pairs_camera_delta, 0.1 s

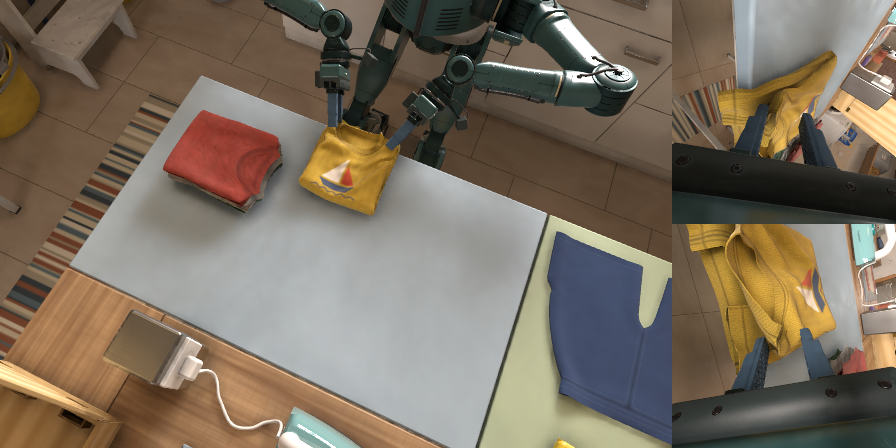R -2 -236 1099, -1 98 20, -22 19 -96, 37. L 130 -183 1082, -65 70 30, -23 19 -95, 37. Base. Camera 978, 2 -37 -93

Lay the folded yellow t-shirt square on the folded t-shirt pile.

R: position x=+4 y=-12 z=-2 rotation rx=-0.5 ry=-0.5 rz=+0.2 grip=+3 | L: position x=+4 y=-11 z=-3 rotation rx=-1.1 ry=-0.2 rz=+0.1 grip=+3 | base forward=+0 left=+0 turn_left=+0.0
